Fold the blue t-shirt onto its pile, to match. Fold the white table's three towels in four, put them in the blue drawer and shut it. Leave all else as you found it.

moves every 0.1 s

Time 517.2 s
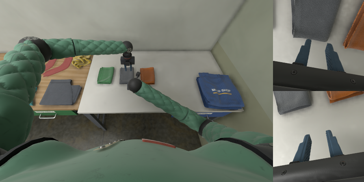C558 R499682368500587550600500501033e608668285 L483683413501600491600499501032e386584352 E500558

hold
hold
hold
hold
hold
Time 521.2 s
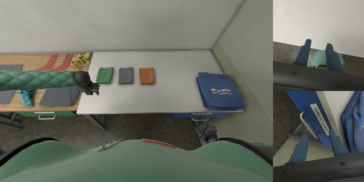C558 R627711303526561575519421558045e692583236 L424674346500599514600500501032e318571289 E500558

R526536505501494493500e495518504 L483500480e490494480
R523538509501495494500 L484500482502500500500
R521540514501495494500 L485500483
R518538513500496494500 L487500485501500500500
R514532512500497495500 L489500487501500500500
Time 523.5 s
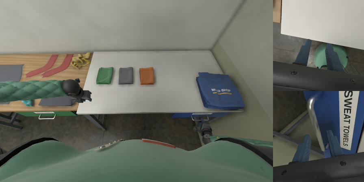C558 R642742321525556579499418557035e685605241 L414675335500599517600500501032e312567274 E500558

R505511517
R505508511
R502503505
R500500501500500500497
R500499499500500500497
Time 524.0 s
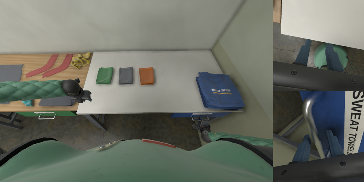C558 R643746327525556579499418558032e683608242 L414675335500599517600500501032e312567274 E500558

hold
hold
hold
R499498499500500500468
hold
hold
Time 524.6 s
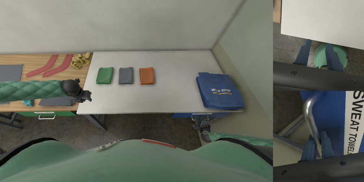C558 R643746326525556579499418558012e683608242 L414675335500599517600500501032e312567274 E500558

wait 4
R500498497
R500498495
R500498493
R500498490
R500498487
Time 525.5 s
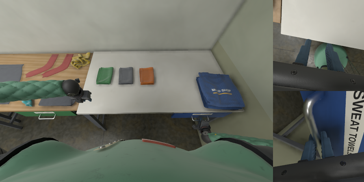C559 R644746325525555579499418557012e683608241 L414675334500599517600500501032e312567273 E500558

R500498484
R500498482500501501500
R500498480
R500498479
R500499477 L499499499
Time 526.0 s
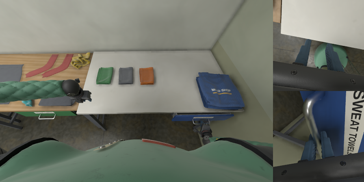C558 R644746317525555580499418557012e684607239 L414675334500599517600500501032e312567274 E500558

R500499475
R499499472
R499499470
R499499470
R499499470
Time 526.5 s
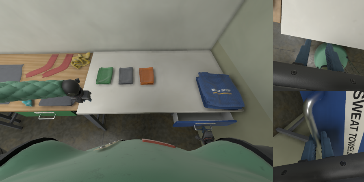C558 R644746304525555580499418557012e685605235 L414675334500599517600500501032e312567274 E500558

R499499471
R499499470
R499499470
R498499470
R498499471
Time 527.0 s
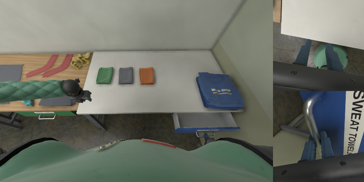C558 R644746291525555580499418557012e685604232 L414675335500599517600500501032e312567274 E500558

R498499471
R498499473
R498499475
R498499477
R498499480
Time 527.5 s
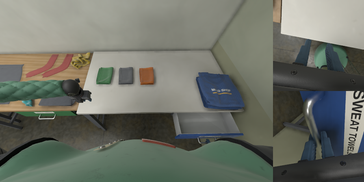C558 R644746280525555580499418557012e685603229 L414675335500599517600500501032e312567274 E500558

R498499485
hold
R497499495
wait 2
R497499495
R498499493
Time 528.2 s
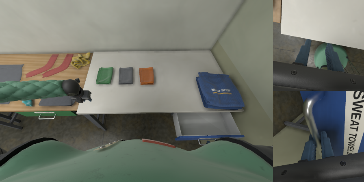C558 R644746277525555580499418557012e686603228 L414675335500599517600500501032e312567274 E500558

R498499491
R498499491
R499499490500500501500
R499499490
R499499490
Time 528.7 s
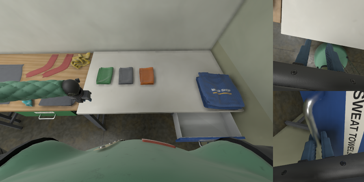C558 R645746274525555580499418557012e686603227 L414675335500599517600500501032e312567274 E500558

R499499491
R499499490
R499499490
R499499490
R499499490
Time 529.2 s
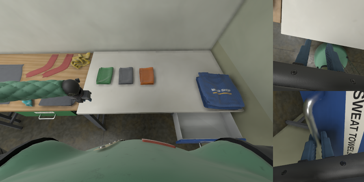C558 R645746271525555580498418557012e686602226 L414675335500599517600500501032e312567274 E500558

R499499490
R499499491
R499499491
R499499490
R499499490
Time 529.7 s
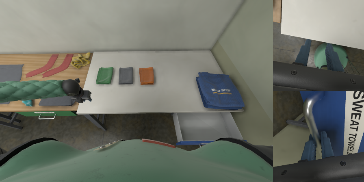C558 R645746268525555580498418557012e686602225 L414675335500599517600500501032e312567274 E500558

R499499490
R499499490
R499499489
R499499490
R499499490
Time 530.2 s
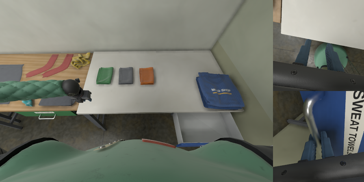C558 R645746265525555580498418557012e685602225 L414675335500599517600500501032e312567274 E500558

R499499491
R499499491
R499499491
R499499490
R499499490
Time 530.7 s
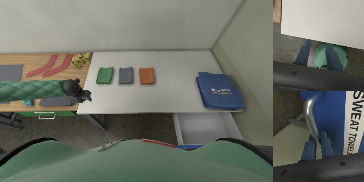C558 R645746262525555580498418557012e685603224 L414675335500599517600500501032e312567274 E500558

R499499490
R499499490
R499499490
R499499490
R499499491
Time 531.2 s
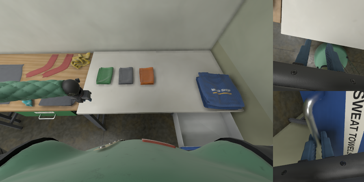C558 R645746258525555580498418557012e685603223 L414675335500599517600500501032e312567274 E500558

R499499491
R499499491
R499499490
R499499490
R499499490
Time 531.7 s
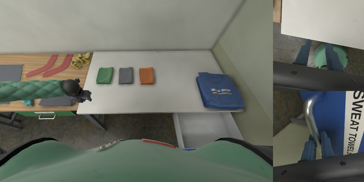C558 R645746256525555580498418557012e685603222 L414675335500599517600500501032e312567274 E500558

R499499490
R499499490
R499499491
R499499491
R500499490
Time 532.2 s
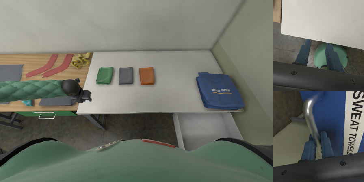C558 R645746253525555580498418557012e685603221 L414675335500599517600500501032e312567274 E500558

R500499489
R500499490499500500500
R500499491
R500498491
R500498490
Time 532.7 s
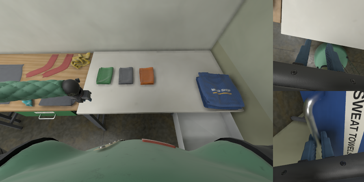C558 R645746249525555580498418557012e685603220 L414675335500599517600500501032e312567274 E500558

R500498490
R500498490
R500498490
R500498490
R500498490
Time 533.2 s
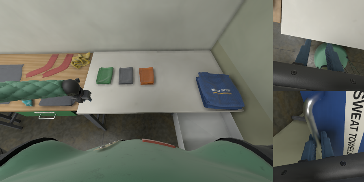C558 R645746246525555580498418557012e685603219 L414675335500599517600500501032e312567274 E500558

R500498491
hold
hold
hold
R500499499500500500500
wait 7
R500499499500500500510
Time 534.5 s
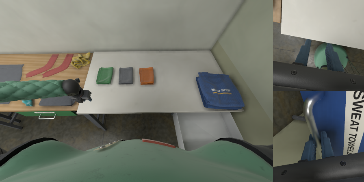C558 R645746245525555580498418557012e685603219 L414675335500599517600500501032e312567275 E500558

R500499500500500500505
hold
hold
R499499499500500500518
hold
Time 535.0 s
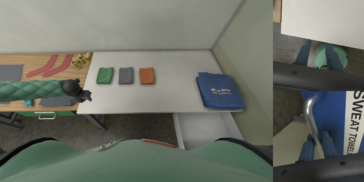C558 R645746246525555580498418557029e685603219 L414675335500599517600500501032e312567275 E500558

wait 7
R500499500
hold
hold
R500498497
R497495489500501500500
R494489479500501501505
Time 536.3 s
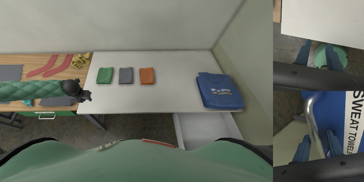C558 R645745244525555580498418557035e685603219 L414675335500599517600500501032e312567275 E500558

R491479475499502502500
R490469476498504503506
R490460486497507505500
R493455496496509507507
R495451502496509507500
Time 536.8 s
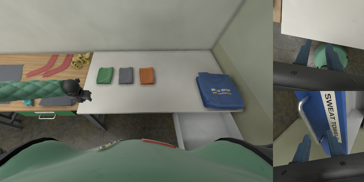C558 R641728236528561574511421561039e689590220 L414675335500599517600500501032e312568275 E500558

R495452504496508507505
R495451505496509508500
R494454506495510509500
R490460511494511510500
R487466518494512510500
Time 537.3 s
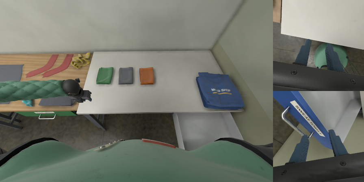C558 R638705239530572562533431564044e695567229 L414675335500599517600500501032e312567275 E500558

R484472528495511509500
R484475535495510509503
R483479539495509508500
R483481541495509508500
R483484541496508507500
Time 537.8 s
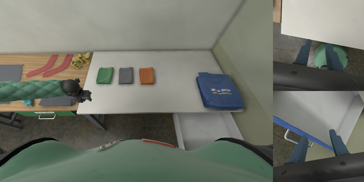C558 R629693257528582549555444562047e696554236 L414675335500599517600500501032e312567274 E500558

R484486541497507506500
R483487542497507506500
R483488543496507507500
R483490543496507506500
R483490544497507506500
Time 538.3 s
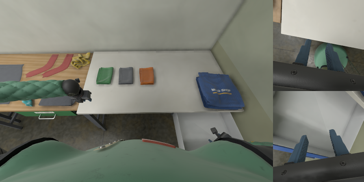C558 R621687279525589539569455558047e696552239 L414675335500599517600500501032e312567274 E500558

R482491544497507506500
R482492543497507506503
R481494543496507506500
R481495544496508507500
R481496542496508507500
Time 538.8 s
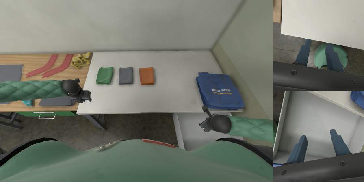C558 R611683303519594530580468550050e696565240 L414675335500599517600500501032e312567274 E500558

R479497542496508507500
R477498543497507506500e490548515
R477499541497506505500e488548518
R476500541497506505500e485550521
R474500541497506505500
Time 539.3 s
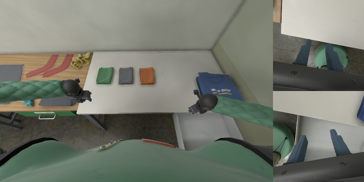C558 R599683325512597521589480541050e691588247 L414675335500599517600500501032e312567274 E500558

R473500541498506505500
R473499539498505504500
R472500539497505504500
R472500539497506505500
R472500539498506505500
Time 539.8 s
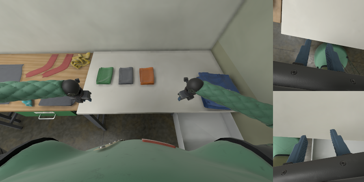C559 R584684346505599514594490532050e679611260 L414675334500599517600500501032e312567273 E500558

R472500539498505505500
R471501539498505505500
R471501539497506505500
R471501539497506505500
R471501539498506504503
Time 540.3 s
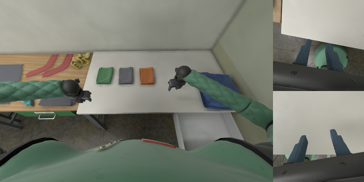C559 R569685367498600509597500523050e663628276 L414675334500599517600500501032e312567273 E500558

R472502539498506504500
R473502539497506505500e465518536
R474502540497506505500
R473502540498506505500
R475503540498505505500
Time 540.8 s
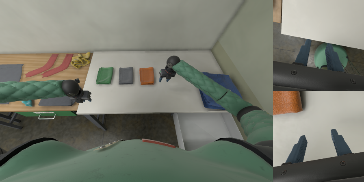C559 R554687388490599504599509512053e646638293 L414675334500599517600500501032e312567272 E500558

R476503541498505506500
R478505542498505505500
R480508541498505504500
R482515540498504503500
R484520536499503502500
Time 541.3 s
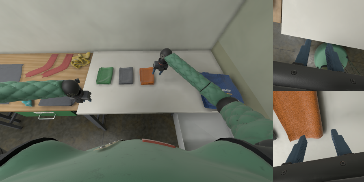C559 R543691410482598500598518503053e627642308 L414675333500599517600500501032e313567272 E500558

R488519528500502502500
R492514519
R498507510
hold
R502499499500501500500
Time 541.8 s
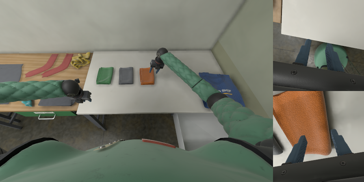C559 R539698419481598500598519501053e619643313 L415675333500599517600500501032e313567272 E500558

hold
hold
hold
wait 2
R502499499
hold
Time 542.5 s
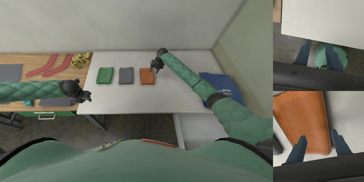C559 R539698419481598500598519500053e619643313 L415675333500599517600500501032e313567272 E500558

hold
hold
R501503499
R501508499
R501514499
R501518499501499499500
